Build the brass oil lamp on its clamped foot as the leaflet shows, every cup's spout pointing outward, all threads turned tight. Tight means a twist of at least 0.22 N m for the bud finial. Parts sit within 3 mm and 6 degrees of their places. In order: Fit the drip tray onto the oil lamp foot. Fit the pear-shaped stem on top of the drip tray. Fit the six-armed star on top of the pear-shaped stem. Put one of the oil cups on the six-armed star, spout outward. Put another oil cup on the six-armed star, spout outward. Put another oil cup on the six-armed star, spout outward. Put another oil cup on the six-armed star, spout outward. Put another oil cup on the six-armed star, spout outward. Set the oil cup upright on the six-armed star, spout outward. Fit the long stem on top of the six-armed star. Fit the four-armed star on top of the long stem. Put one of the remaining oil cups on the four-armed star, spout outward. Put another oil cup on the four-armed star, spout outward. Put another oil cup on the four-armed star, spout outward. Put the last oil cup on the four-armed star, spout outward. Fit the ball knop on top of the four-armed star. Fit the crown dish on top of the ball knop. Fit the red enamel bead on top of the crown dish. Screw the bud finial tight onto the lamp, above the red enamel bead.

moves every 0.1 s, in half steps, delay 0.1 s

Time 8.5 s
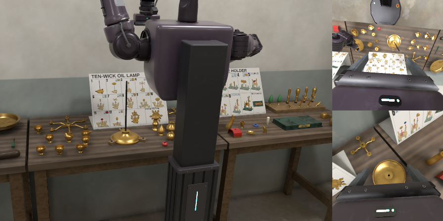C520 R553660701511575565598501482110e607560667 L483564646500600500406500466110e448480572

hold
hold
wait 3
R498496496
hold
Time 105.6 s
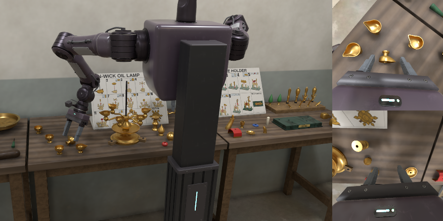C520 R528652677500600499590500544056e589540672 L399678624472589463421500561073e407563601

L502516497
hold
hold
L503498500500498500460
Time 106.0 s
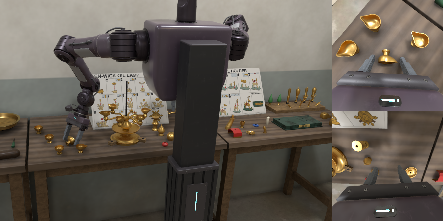C520 R528652677500600499590500544056e589540672 L399682624472589463421500561073e408565602

L503500500500498500460
L501500498500500500460
L500498497500500500461
hold
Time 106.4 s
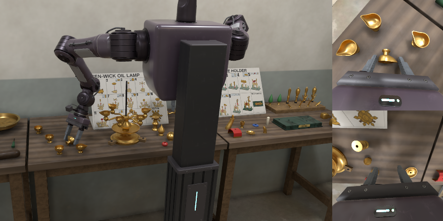C520 R528652677500600499590500544056e589540672 L399682625472589463420500560055e408566602

hold
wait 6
L504496498
hold
hold
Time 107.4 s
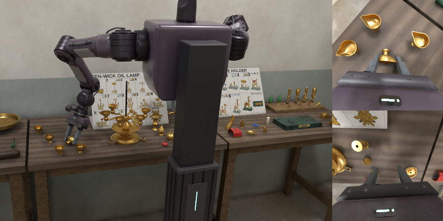C520 R528652677500600499590500544056e589540672 L399682624473589463420500560049e408566602

hold
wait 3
L501484498502502501500
L500468497504502498500e488474489
L500462497511500491500
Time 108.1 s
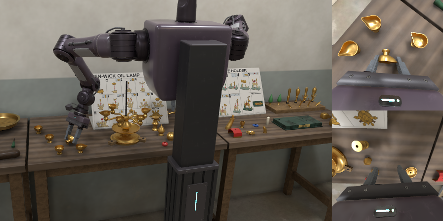C520 R528652677500600499590500544056e589540672 L399680624472589464421500561049e408565601

L502464497520498485500
L504476498526498481500
L503488500527500480500e466494417
L503492502527500480500e473504417
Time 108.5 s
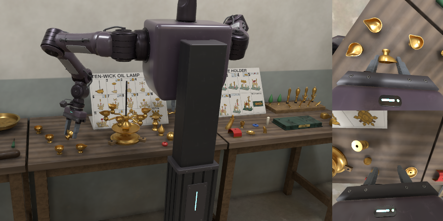C520 R528652677500600499590500544056e589540672 L399674624483596478420500560049e400557588

L503494500527498480500e480496424
L504494501527498480500
L504494501527500480500
L504492501528500481500
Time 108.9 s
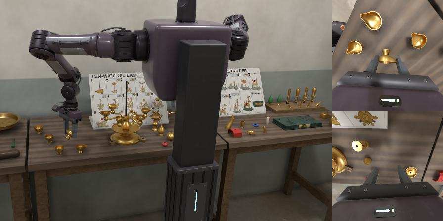C520 R528652677500600499590500544056e589540672 L400673625498600498420500559049e395556570

L503494500528498481500
L504494501527498480500
L504494501527498480500
L503492502528498481500
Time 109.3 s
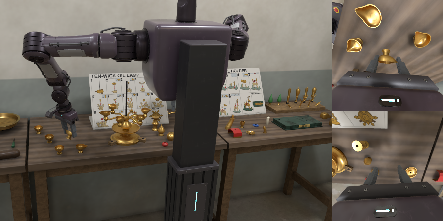C520 R528652677500600499590500544056e589540672 L400672625513597519419500559049e394556555

L503492500528500481500
L503492500528500481500
L503494500528498481500
L503494500528498481500
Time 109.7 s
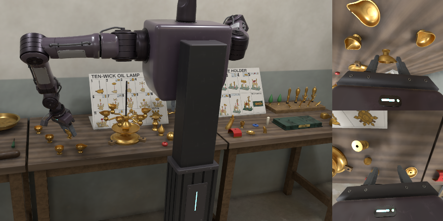C520 R528652677500600499590500544056e589540672 L400671626527588539418499558049e396556546

L503494500528500481500
L503498500527500480500
L501506498526498481500
L502516497518498488500
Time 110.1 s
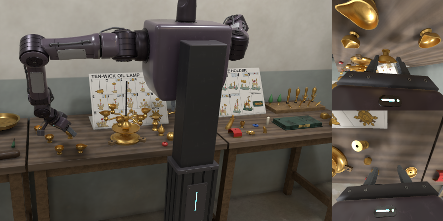C520 R528652677500600499590500544056e589540672 L400671626539573556418500557049e396557543

L504522498509500494500
L503514500504500498500
hold
hold
